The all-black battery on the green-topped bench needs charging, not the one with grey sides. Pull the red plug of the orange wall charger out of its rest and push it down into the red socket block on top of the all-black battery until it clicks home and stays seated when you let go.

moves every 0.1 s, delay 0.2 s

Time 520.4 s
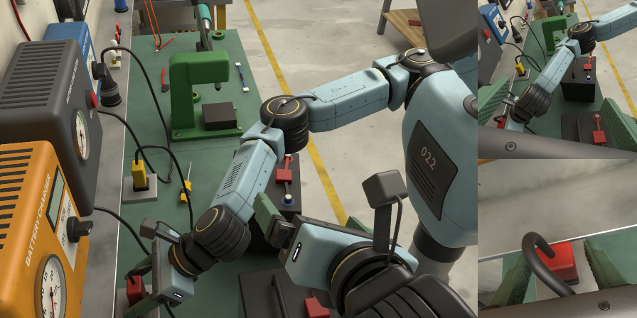C542 R452669348425565489486500599062e524631422 L521594330480541589592538503110e571633269

R499501500501500499460
hold
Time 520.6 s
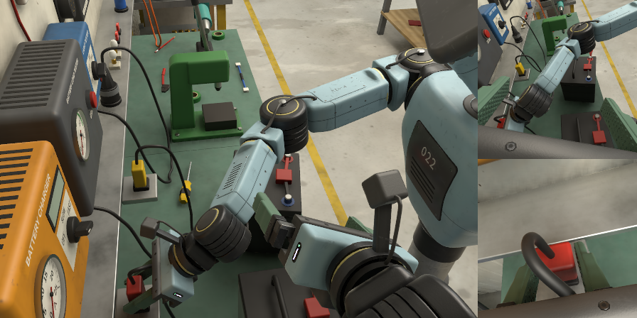C542 R452669348424565489486500599036e524632422 L521594330480541589592538503110e571633269

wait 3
R499497500
R499492500
R499486500
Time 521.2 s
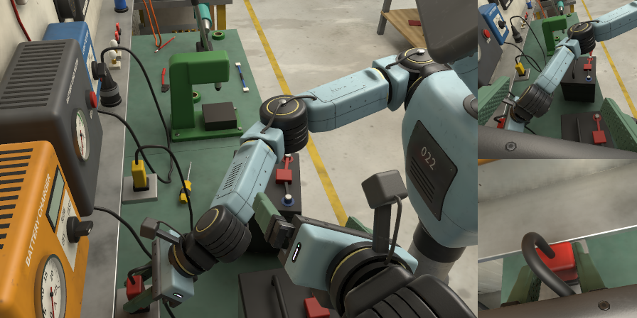C542 R452669348425565489486500599035e524631422 L521594330480541589592538503110e571633269

R500480501
R506481505
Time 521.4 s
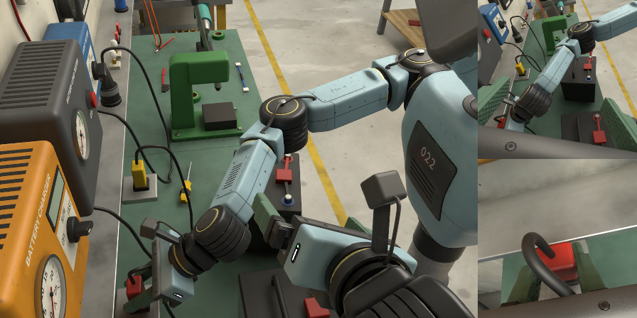C542 R452669348425565489486500599035e524631422 L520594330480541589592538503110e571633269

R511481510
R519485522499498500500
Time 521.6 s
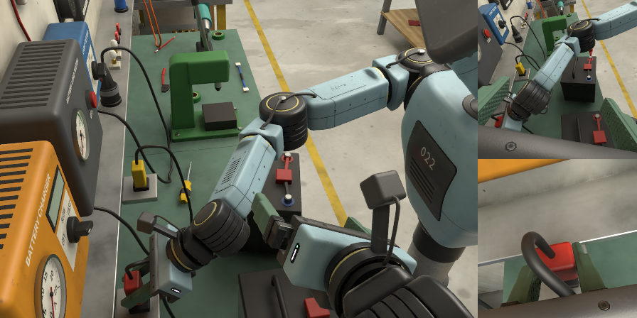C542 R452664348425566489486499599035e524629422 L521594330480541589592538503110e571633269

R527490534499496500500
R530495541500492500500
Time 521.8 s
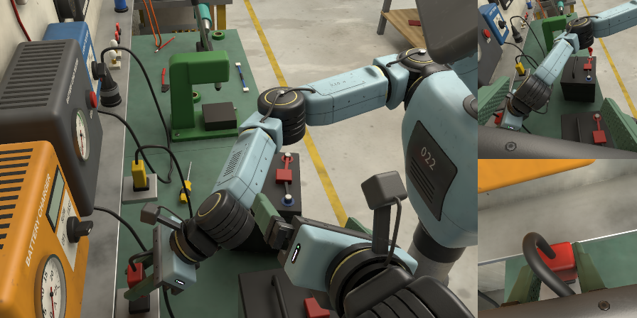C542 R454660350425565489485499599035e523627425 L521594330480541589592538503110e571633269

R529499543501488499500
R527502541500485499500
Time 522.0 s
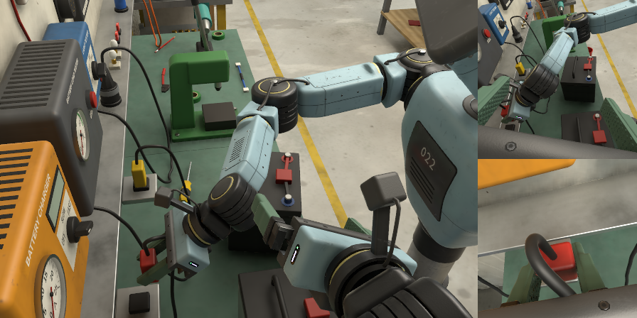C542 R460658356425565487483500598035e520627436 L520594330480541589592538503110e571633269

R526503539500483500500
R523503536500482500500
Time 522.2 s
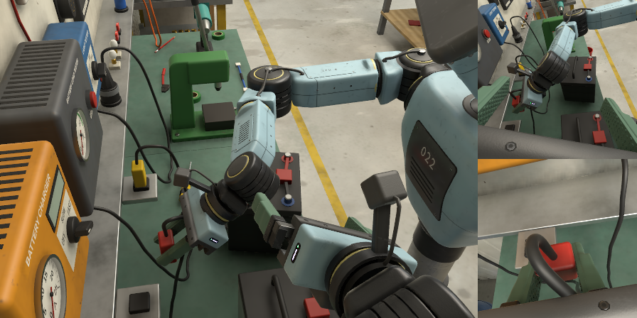C542 R466657365427565481474500597035e518628449 L521594330480541589592538503110e571633269

R522503533500481499500
R521504531500481499500e515497552
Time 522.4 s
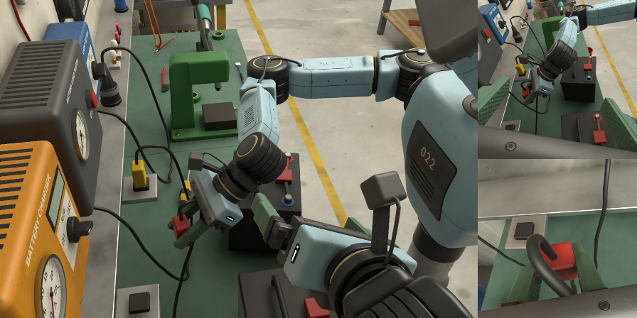C542 R472658374429565471462500593035e519629463 L520594330480541589592538503110e571633269

R520504529500481500500
R520504528500482500500
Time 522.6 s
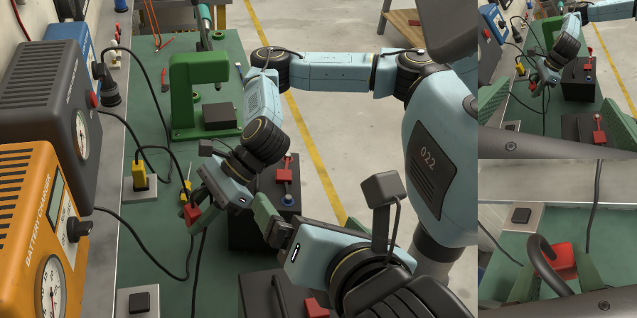C542 R476658381434565462450500587035e521630475 L521594330480541589592538503110e571633269

R520504528500482500500
R520504528500481500500
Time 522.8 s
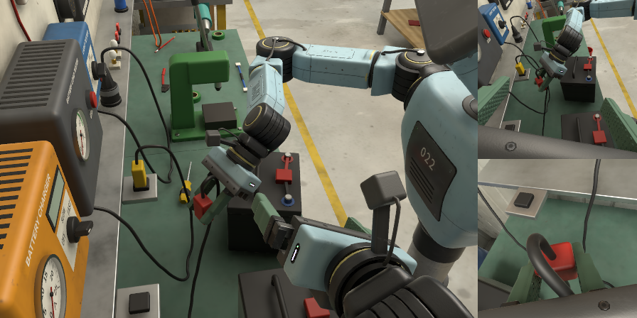C542 R481659387440565453438500579035e525629486 L520594330480541589592538503110e571634269

R519505529500481500500
R520505529500482500500
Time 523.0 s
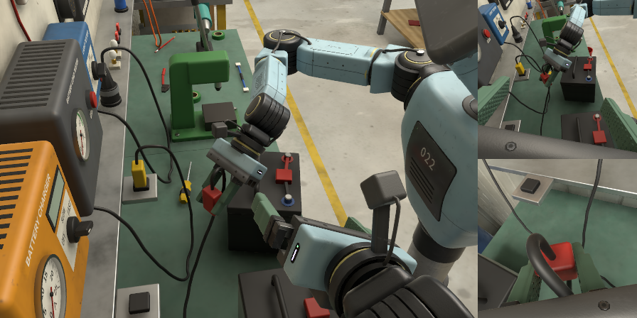C542 R485660393447565446429500570035e530629496 L520594330480541589592538503110e571634269

R520505530501482500500
R522505531501482500500
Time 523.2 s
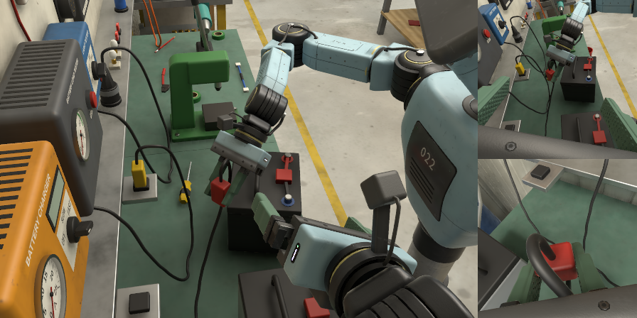C542 R489661399455565439419500559035e537628504 L521594330480541589592538503110e571634269

R523506532500482500500
R526507534500482500500
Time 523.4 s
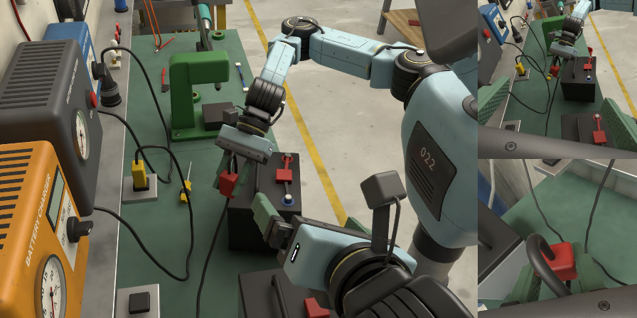C542 R494662405463565433412500548035e543627511 L521594330480541589592538503110e571634269

R529508537500482500500
R533510537500483500500
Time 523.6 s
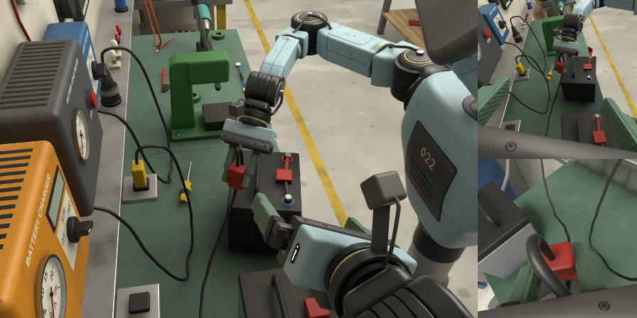C542 R499663412472565429407500536035e550627517 L520594330480541589592538503110e571634269

R537511536500486500500
R540513529501491500500
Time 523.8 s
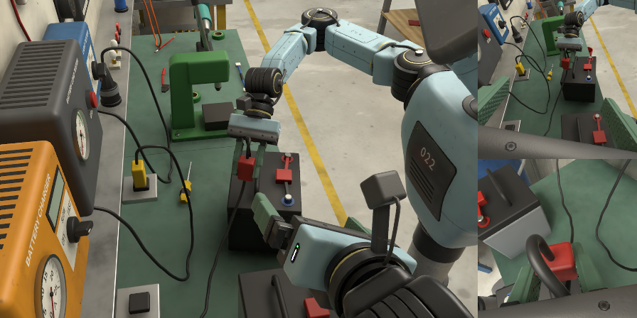C542 R505665420482564426403500524035e558627522 L520594330480541589592538503110e571634269

R540513522501494500500
R535511512
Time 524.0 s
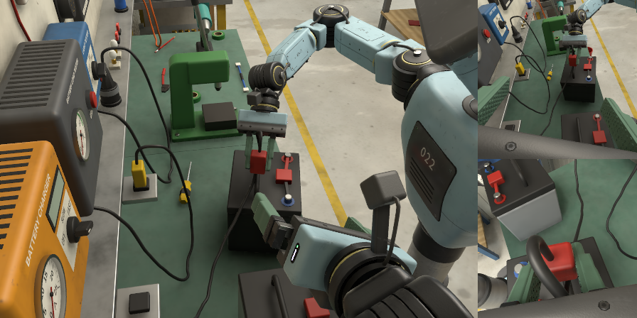C542 R513667428489564424401500514035e567626527 L520594330480541589592538503110e571634269

R526508504
R513504500
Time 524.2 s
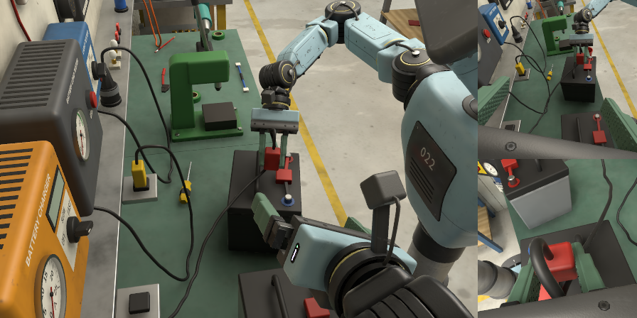C542 R521670433492564424400499510035e575624530 L521594330480541589592538503110e571634269

hold
R500500500
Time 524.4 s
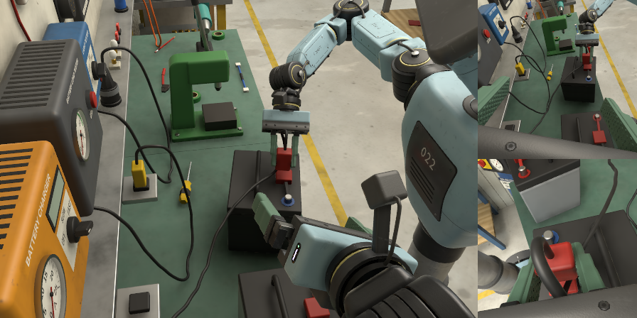C542 R528672434493564424400499509035e580623531 L521594330480541589592538503110e571634269

hold
hold
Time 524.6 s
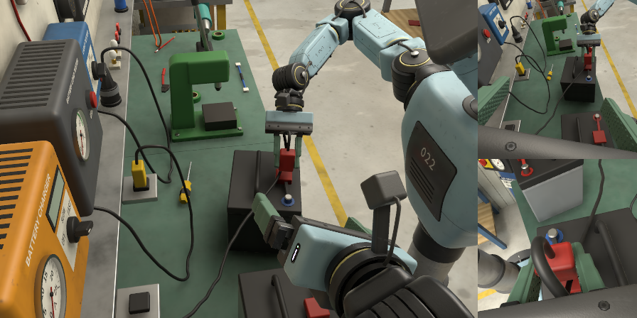C542 R528672434493565424400499509035e580623531 L520594330480541589592538503110e571634269

hold
hold
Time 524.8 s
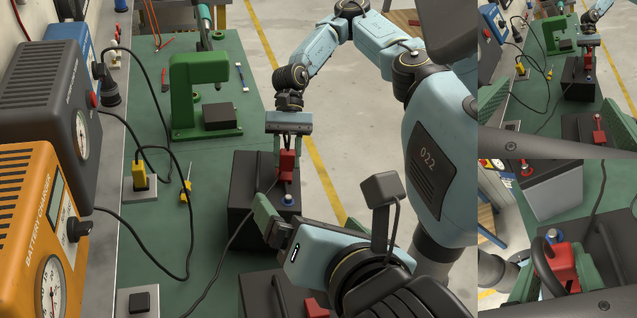C542 R528672434493565424400499509035e580623531 L520594330480541589592538503110e571634269

hold
R500500500500499499500
R501500501500496499500
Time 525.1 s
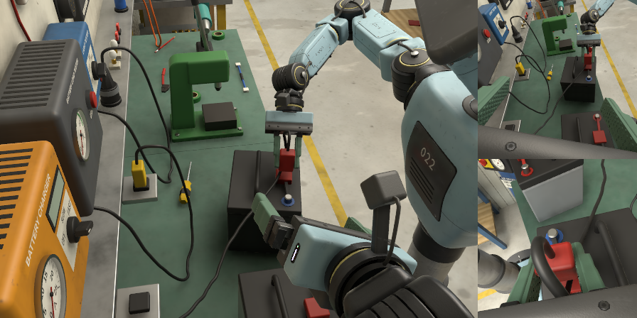C542 R528672434493565424400499509035e580623531 L520594330480541589592538503110e571634269

R501499501500492500500
R501499501500489500500
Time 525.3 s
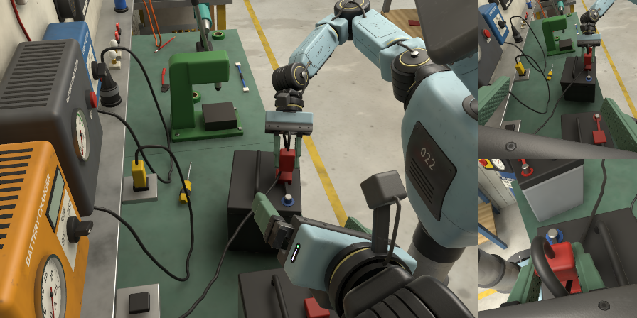C542 R528672433494564424400500508035e580623531 L521594330480541589592538503110e571634269

R501499501501488500500
R501500501501487500500
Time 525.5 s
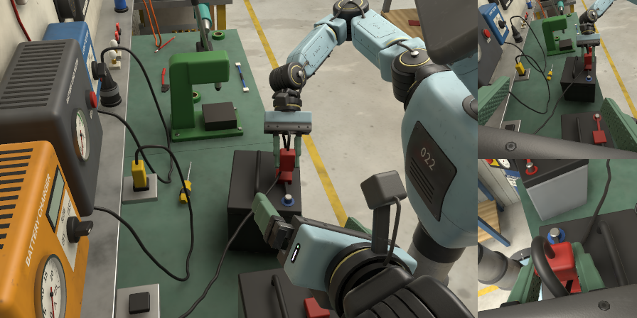C542 R529672434498564423400500503035e579624531 L521594330480541589592538503110e571634269

R501500501500487500500
R501500501500487500500
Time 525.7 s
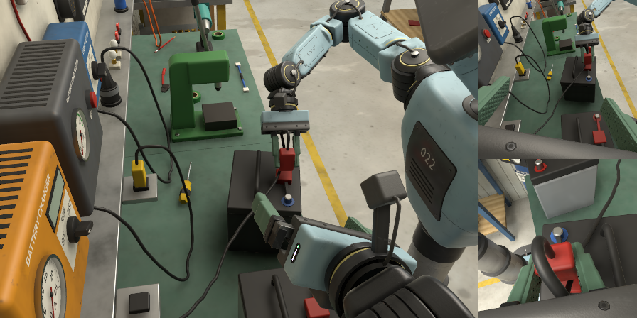C542 R529672434505565424400500493035e576624530 L521594330480541589592538503110e571634269

R502500501501488500500
R502499501501488500500
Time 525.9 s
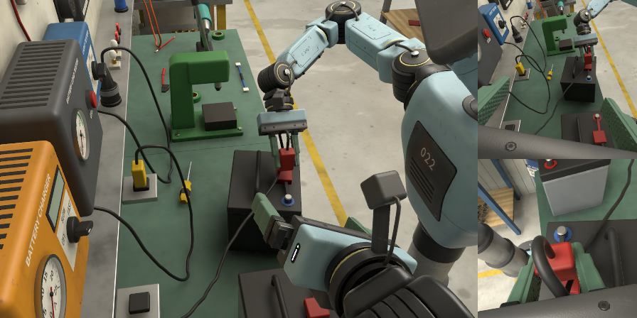C542 R529672434512564425401500484035e573625529 L521594330480541589592538503110e571634269

R501499502500487500500
R501500502500487500500e485502493
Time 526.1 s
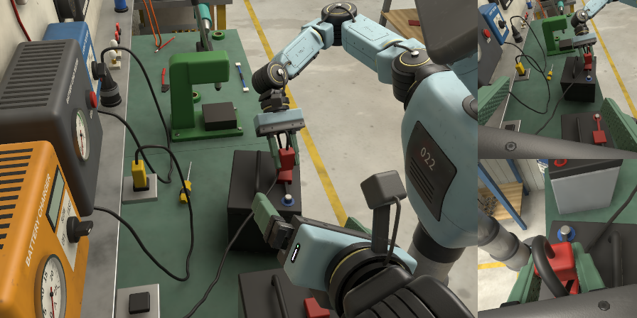C542 R529672434519565426403500475035e570626528 L520594330480541589592538503110e571634269

R501501502500488500500
R501501502501489500500
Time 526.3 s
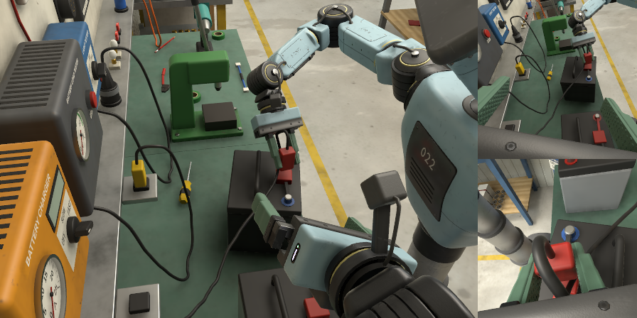C542 R530671434526565428406500465035e567627527 L521594330480541589592538503110e571634269

R501500501501491500500
R500500500500495500500
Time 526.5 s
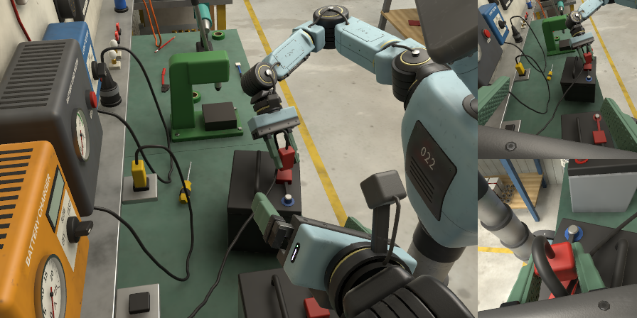C542 R530671435533564431410500457035e564627526 L520594330480541589592538503110e571633269

hold
hold
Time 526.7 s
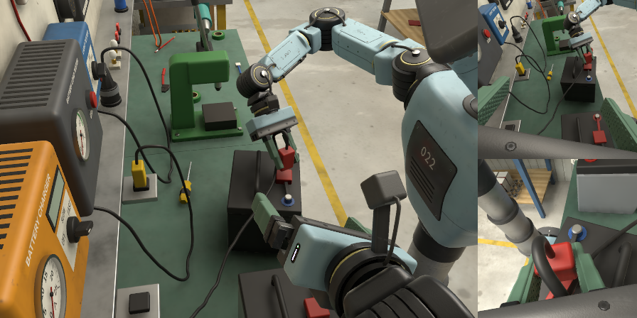C542 R530672435538565434413500451035e562628524 L521594330480541589592538503110e571633269

hold
R501501500500496500500
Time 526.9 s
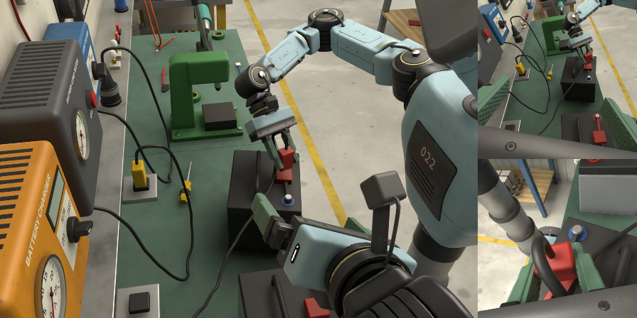C542 R530672435538565434414500449035e561628524 L520594330480541589592538503110e571633269

R502502500500493500500
R501503500501492500500
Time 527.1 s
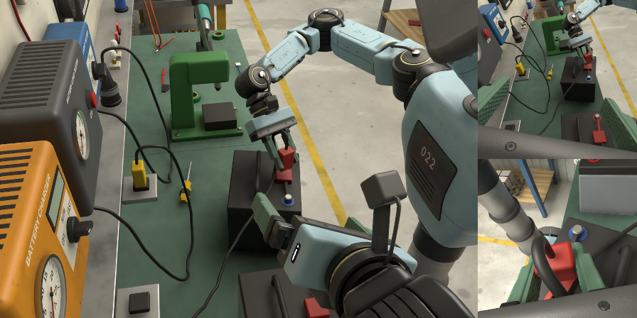C542 R530672435538564434414500450035e561628524 L521594330480541589592538503110e571633269

R501504501501491500500
R502504501500491500500
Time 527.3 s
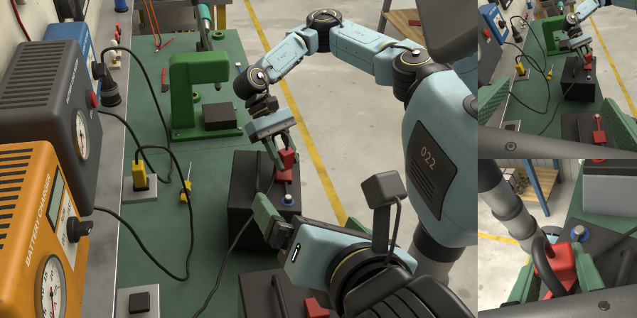C542 R531672435542564436416499445035e560629523 L521594330480541589592538503110e571633269

R502504501500492500500e491501494
R502504501500491500500e489499493
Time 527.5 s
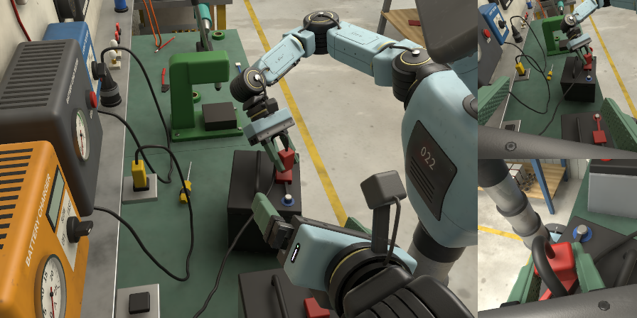C542 R531673435546565439420500440035e557630522 L521594330480541589592538503110e571633269

R501503501500491500500
R501503501500492500500
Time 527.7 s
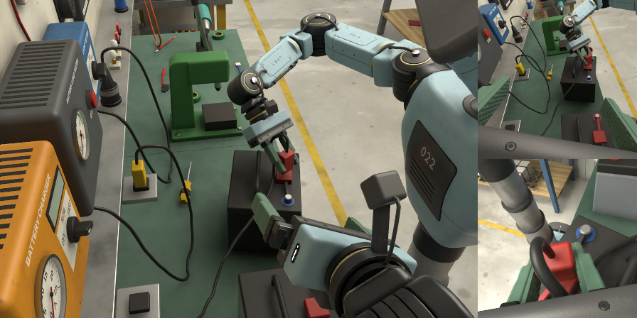C542 R531674435549565442424500435035e556630521 L521594330480541589592538503110e571633269

R501503502501493500500
R500505501501496500500
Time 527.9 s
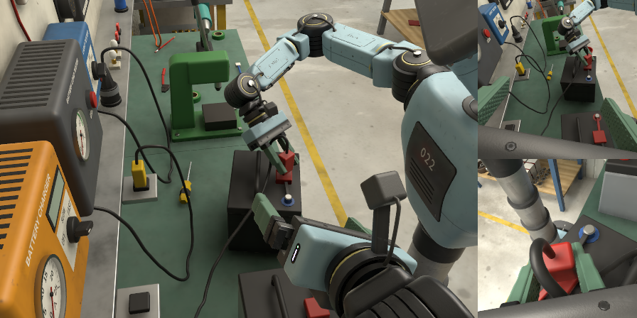C542 R531675435553564445428500430035e553630519 L520594330480541589592538503110e571634269

R500507500500498500500
R501507500
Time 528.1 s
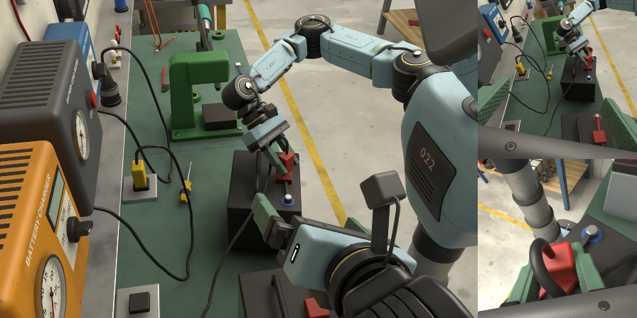C542 R532675435556565448432500426035e552630518 L520594330480541589592538503110e571634269

R501507500
R500508500
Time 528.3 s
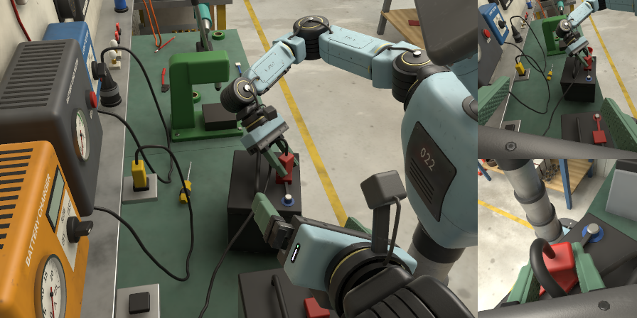C542 R532677435557565449434500425035e551631517 L521594330480541589592538503110e571634269

R500511500
R500513500
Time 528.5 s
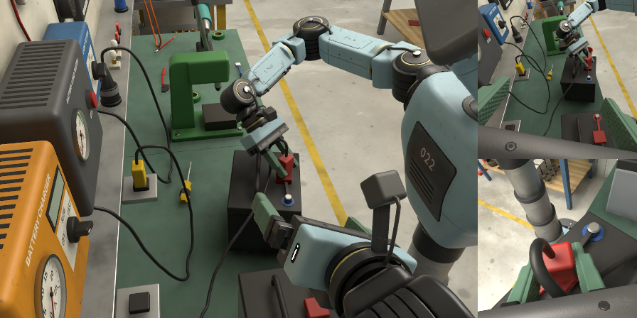C542 R532677435557564449434500425035e551631517 L521594330480541589592538503110e571634269

R501514500
R501515500
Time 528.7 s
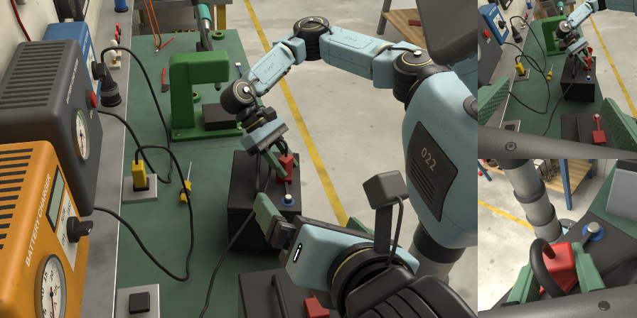C542 R531677436557564449434500425035e551632517 L521594330480541589592538503110e571634269

hold
hold
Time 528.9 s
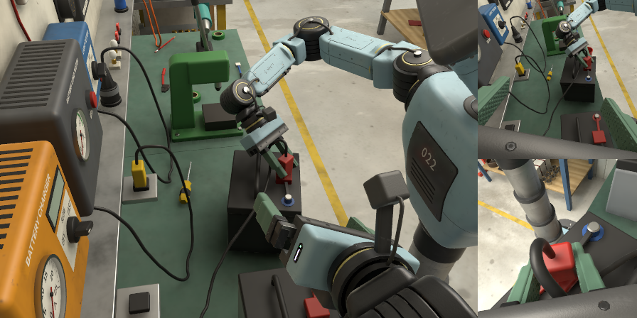C542 R531677436557564449434499425035e551632517 L521594330480541589592539503110e571634269

R501508500
R500503500
R500500500
R500498500
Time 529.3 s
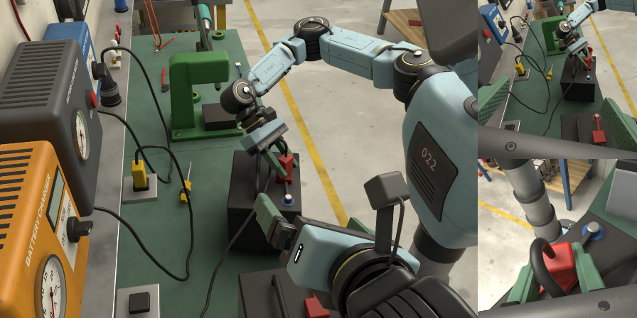C542 R531677436557564449434499425035e551632517 L521594330480541589592539503110e571634269

hold
R500497500
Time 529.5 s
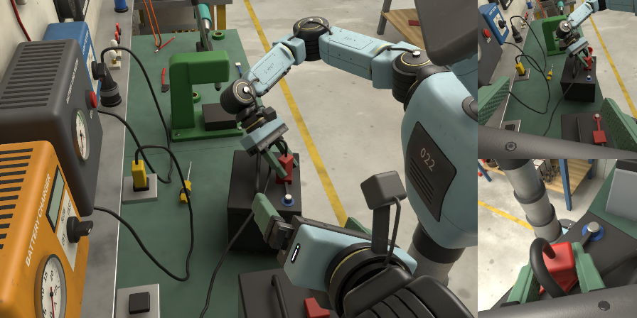C542 R531677436557564449434499425035e551632517 L520594330480541589592538503110e571634269

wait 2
R500499500
R500500500501500500521
hold
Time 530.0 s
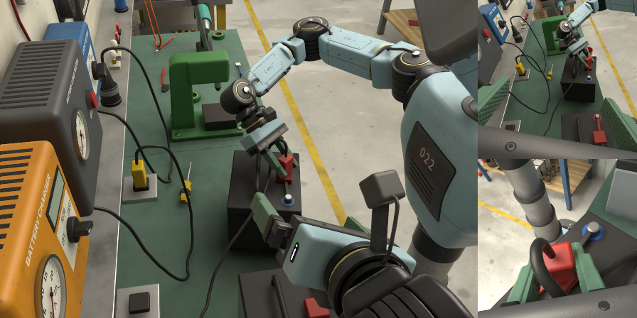C542 R531677436557564449434499425035e551632517 L520594330480541589592538503110e571634269

hold
hold
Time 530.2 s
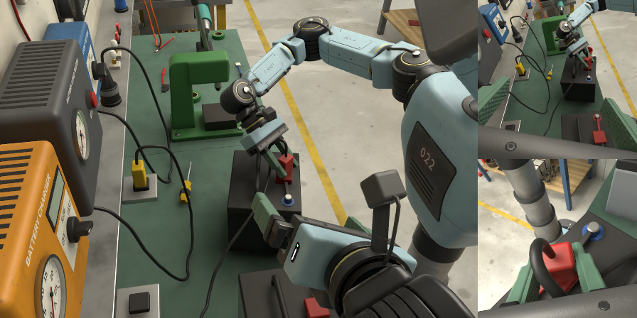C542 R531677436557564449433499425044e551632517 L521594330480541589592538503110e571634269

R500501501
R496497505
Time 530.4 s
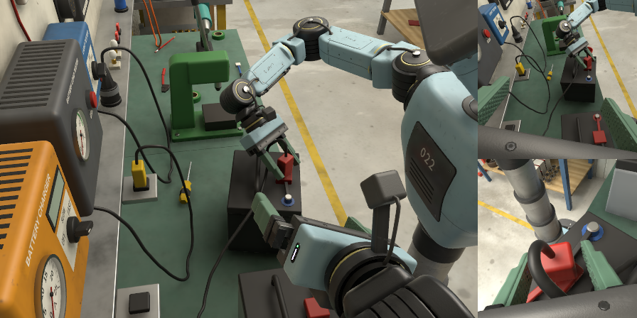C542 R531677436557564449433500425056e551632517 L520594330480541589592538503110e571634269

R490493509500500500534
R484488513
